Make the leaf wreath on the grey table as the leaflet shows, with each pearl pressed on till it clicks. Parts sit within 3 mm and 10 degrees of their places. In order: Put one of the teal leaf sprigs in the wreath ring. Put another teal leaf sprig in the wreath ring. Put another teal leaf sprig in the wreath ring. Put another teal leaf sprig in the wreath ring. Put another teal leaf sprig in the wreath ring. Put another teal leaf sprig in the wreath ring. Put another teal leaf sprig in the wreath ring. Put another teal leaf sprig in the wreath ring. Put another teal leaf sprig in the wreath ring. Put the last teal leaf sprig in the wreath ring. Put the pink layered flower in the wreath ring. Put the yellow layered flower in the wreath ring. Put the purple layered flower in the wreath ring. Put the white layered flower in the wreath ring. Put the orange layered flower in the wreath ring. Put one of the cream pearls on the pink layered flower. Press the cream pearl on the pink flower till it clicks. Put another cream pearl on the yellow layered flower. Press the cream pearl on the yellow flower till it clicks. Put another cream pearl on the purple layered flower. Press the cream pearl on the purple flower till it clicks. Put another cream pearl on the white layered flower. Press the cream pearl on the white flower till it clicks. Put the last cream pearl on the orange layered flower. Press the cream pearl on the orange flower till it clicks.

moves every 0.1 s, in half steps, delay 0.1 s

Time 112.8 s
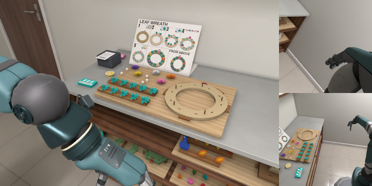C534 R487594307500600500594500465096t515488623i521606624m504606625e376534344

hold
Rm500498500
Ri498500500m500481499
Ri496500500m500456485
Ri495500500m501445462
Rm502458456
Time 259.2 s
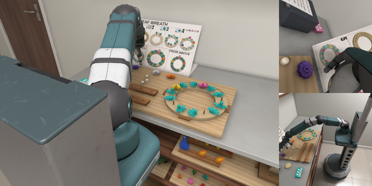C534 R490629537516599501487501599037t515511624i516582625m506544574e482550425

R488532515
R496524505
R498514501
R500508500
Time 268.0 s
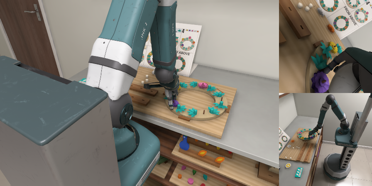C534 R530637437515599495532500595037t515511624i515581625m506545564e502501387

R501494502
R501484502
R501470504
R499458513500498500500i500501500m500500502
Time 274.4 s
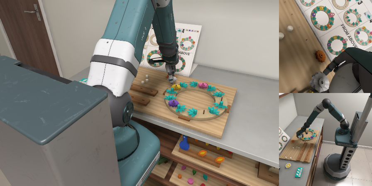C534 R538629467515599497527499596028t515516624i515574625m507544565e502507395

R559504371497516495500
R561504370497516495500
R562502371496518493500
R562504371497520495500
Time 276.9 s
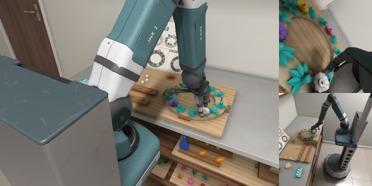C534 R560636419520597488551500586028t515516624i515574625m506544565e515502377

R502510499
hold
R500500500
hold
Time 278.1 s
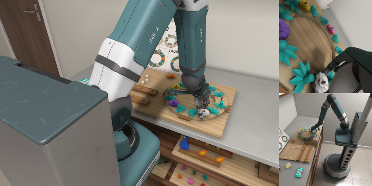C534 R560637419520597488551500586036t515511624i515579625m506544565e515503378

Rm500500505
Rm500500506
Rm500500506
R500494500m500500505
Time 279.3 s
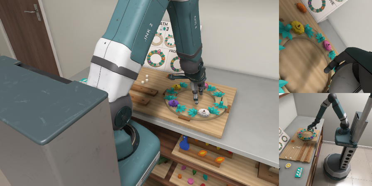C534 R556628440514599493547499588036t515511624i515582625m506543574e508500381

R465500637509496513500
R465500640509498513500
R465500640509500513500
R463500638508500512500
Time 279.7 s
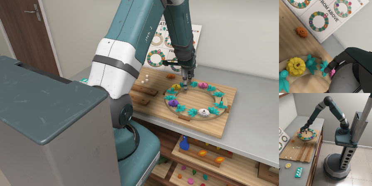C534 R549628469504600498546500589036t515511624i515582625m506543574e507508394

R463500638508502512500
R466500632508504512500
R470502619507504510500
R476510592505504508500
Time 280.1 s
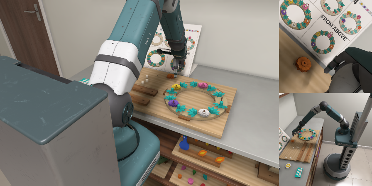C534 R542628496496600502548500588036t515511624i515582625m506543574e505520406

R484526560
R492532532504502502500
R498530511
R499518503
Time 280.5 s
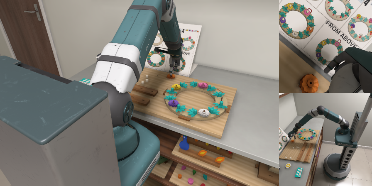C534 R540634505493600504549500587036t515511624i515582625m506543574e505528411

R500512500
hold
hold
hold
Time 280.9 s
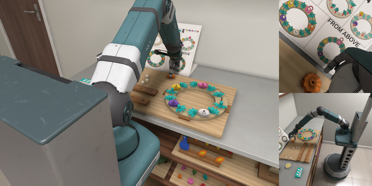C534 R540635505493600504549500587036t515511624i515582625m506543574e505529412

hold
R494504502503506505500
R491508504505512508500
R489512505505512508500
R492514505504510507500
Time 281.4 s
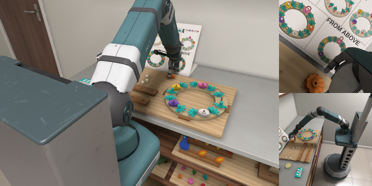C534 R538637506489599508554500584036t515511624i515582625m506543574e505530412

R497518502502506506500
R498518501
R500514500
R500510500
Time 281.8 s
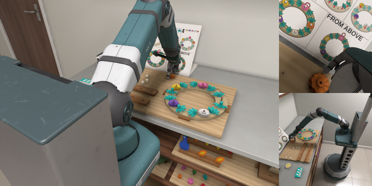C534 R537640506487599509557501582036t515511624i515582625m506543574e505532413

hold
hold
hold
Rt499505500i500495500
hold
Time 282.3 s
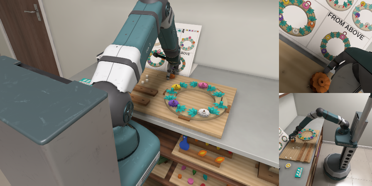C534 R538641506487599509557500582035t515512624i515581625m506543574e505533413

Rt500505500i500495500
Rt500504500i500495500
Rt501502500i501498500
Rt501506500i501494500m500500498
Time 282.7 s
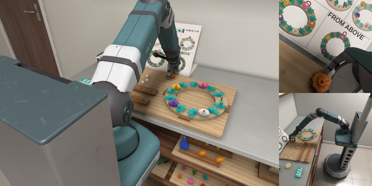C534 R538641506487599509557500582030t515515624i515577625m506543574e505533413

Rm500500497
Rt500507499i500493499m500500497
Rt500508499i500493499m500500497
Rm500500497
Ri501493499m500500497
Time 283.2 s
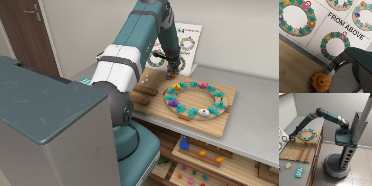C534 R538641506487599509557500582029t515516624i515576625m507543570e505533413

R500496500
R500488500m500500497
R501474497
R501456497
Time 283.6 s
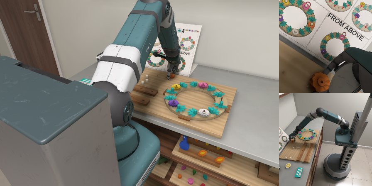C534 R537639506487599509557500582029t515516624i515576625m507543566e505531413

R510448489500502500500m500501498
R524454470499504498500
R542468444498506497500
R562484419498508497500
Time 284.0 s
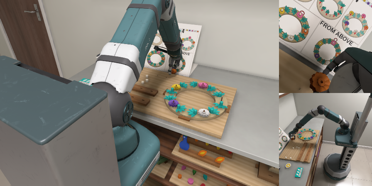C534 R541630501488599509558500581029t515516624i515576625m507544564e506522407

R576496400497512495500
R582502392495514496500
R586504389495514496500
R586504389495516496500
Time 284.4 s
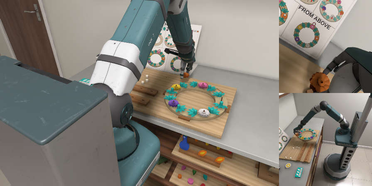C534 R556629480492599508565500576029t515516624i515576625m507544564e512515397

R587504388495516496500
R589504387495516496500
R587502391495516496500
R579504398495516496500
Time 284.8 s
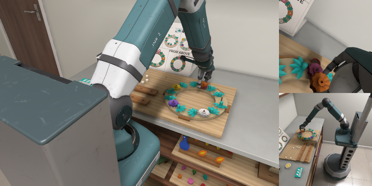C534 R574630457495600505574500567029t515516624i515576625m507544564e519511388

R564502415496514498500
R543502446496508498500
R525502469497504499500
R514502484
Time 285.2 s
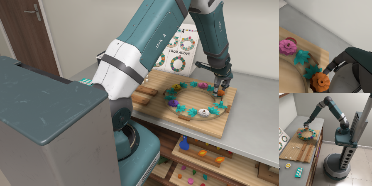C534 R586630442497600503579500561029t515516624i515576625m507544564e523511383

R506500491
R504500495
hold
R502500499500500500500
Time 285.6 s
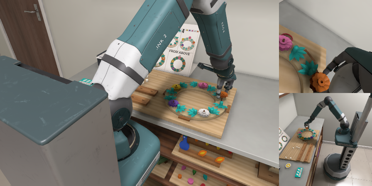C534 R586630441497600503580500561029t515516624i515576625m507544564e523511382

hold
hold
R500504500
R502508499
R503512501
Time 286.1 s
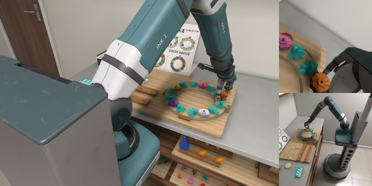C534 R587631441497600503580500561029t515516624i515576625m507544564e524511383

R501514502
R500514500
R499514498
R499516498
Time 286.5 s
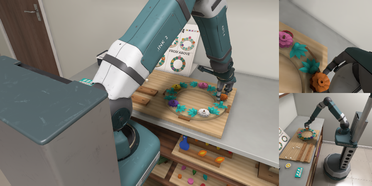C534 R587634441498600503580500561029t515516624i515576625m507544564e525513384

R500516500
R502512499
R502508499
hold
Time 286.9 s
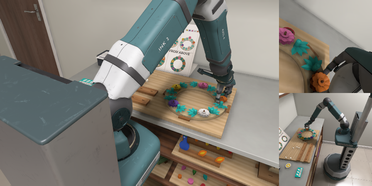C534 R587637441498600503580500561029t515516624i515576625m507544564e526515384

R500502500
hold
hold
Rt499506499i500495499
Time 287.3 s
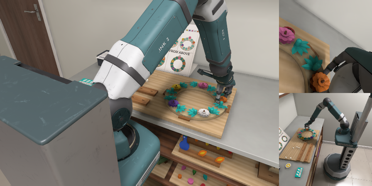C534 R587637441498600503580500561029t515516624i515576625m507544564e526515384

Rt500502500i500498500
Rt500499500i500501500
Rt500497500i500503500
Rt500495500i500505500
hold
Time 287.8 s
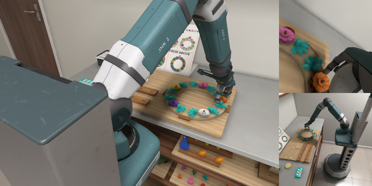C534 R587637441498600503580500561032t515514624i515578625m507544564e526515384

Ri500502500
Rt500496500
Rt500496500
Rt500495500
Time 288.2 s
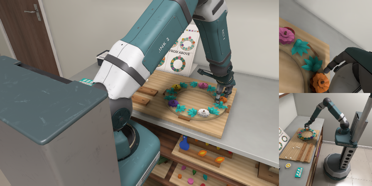C534 R587637441498600503580500561035t515512624i515581625m507544564e526515384

R500498500
R500492500t500495500
R499484498
R499470498t499496500
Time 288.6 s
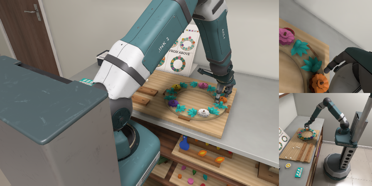C534 R587635441498600503580500561039t515509624i515581625m507544564e526514384

R500460500t499501500i500501500m500499503
R500464500t500503500m500500506
R500476500m500499507
Rm500500506
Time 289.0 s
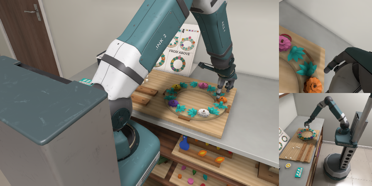C534 R587629441498600503580500561038t515510624i515582625m507544569e523510382

R500496500m500500504
Rt500501500m500500503
hold
R498500501t500505500i500494500
R489500509500496500500t500512500i500488500
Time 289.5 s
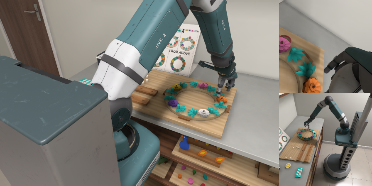C534 R587628441498600503580500561036t515511624i515582625m507543574e523510381

R473500520499492498500i500488500
R444500539498482497500t500511500i500495500
R419500555497474495500t500503500i500496500
R400500567497468495500t500503500i500497500
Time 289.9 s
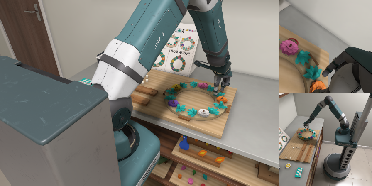C534 R579628447499600501574500568018t515523625i515571625m507543574e518508385

R389500575496464493500
R384498578496462493500t500506499i501493499m500500498
R382498579496462493500t500502499i500497499m499500500
R382498579497462495500t500501500i500501500m500500501
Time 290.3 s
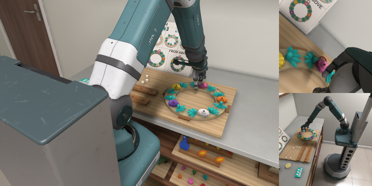C534 R556628462504600499553499585012t515527624i516565625m507543573e509507391

R382500579497462495500
R381500577498464494500t500499501
R381500577498464494500
R379500578498464494500
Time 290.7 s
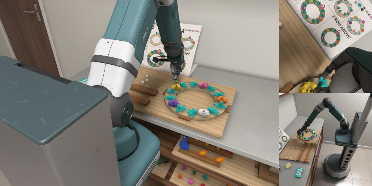C534 R533628478510600498528499596014t515526625i515568625m507543575e499509398

R383500576498464494500
R395502566498470494500
R413508554499476496500
R442522535501484497500
